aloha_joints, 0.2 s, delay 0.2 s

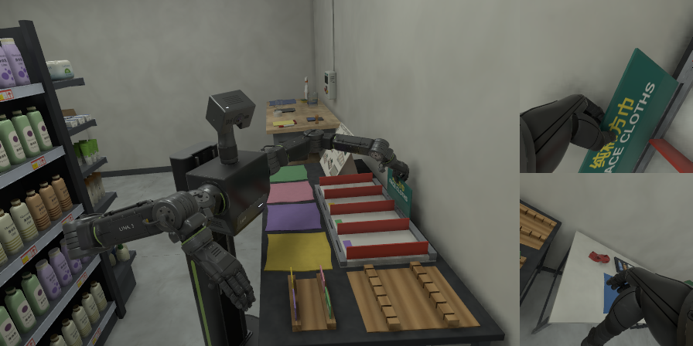R joints 67 112 -43 121 102 -72 16, 358 -440 317, 0 0 -100, 100 0 0, 81, tips 13 -10 103, 18 89 104, 3 90 105, -11 90 102, -24 88 86. L joints 103 80 -105 88 57 -64 29, 521 573 164, -12 33 -94, -95 -32 1, 0, tips 12 -33 104, 18 -46 105, 3 -44 105, -10 -41 102, -23 -42 92. Torso joints 684. Base. Camera 724 -842 782, -51 78 -37, 85 51 -10
[1.789, 1.388, -1.841, 1.537, 0.989, -1.110, 0.514, 0.00, 0.012, -0.033, 0.104, 0.018, -0.046, 0.105, 0.003, -0.044, 0.105, -0.010, -0.041, 0.102, -0.023, -0.042, 0.092, 1.177, 1.957, -0.744, 2.113, 1.775, -1.255, 0.276, 1.00, 0.013, -0.010, 0.103, 0.018, 0.089, 0.104, 0.003, 0.090, 0.105, -0.011, 0.090, 0.102, -0.024, 0.088, 0.086, 0.684, 0.000, 0.000, 0.000]

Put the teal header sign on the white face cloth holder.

[1.774, 1.389, -1.845, 1.539, 0.980, -1.094, 0.527, 0.00, 0.011, -0.061, 0.089, 0.016, -0.030, 0.097, 0.004, -0.034, 0.099, -0.010, -0.037, 0.100, -0.023, -0.042, 0.092, 1.177, 1.958, -0.745, 2.113, 1.775, -1.254, 0.275, 1.00, 0.013, -0.010, 0.103, 0.018, 0.089, 0.104, 0.003, 0.090, 0.105, -0.011, 0.090, 0.102, -0.024, 0.088, 0.086, 0.684, 0.000, 0.000, 0.000]
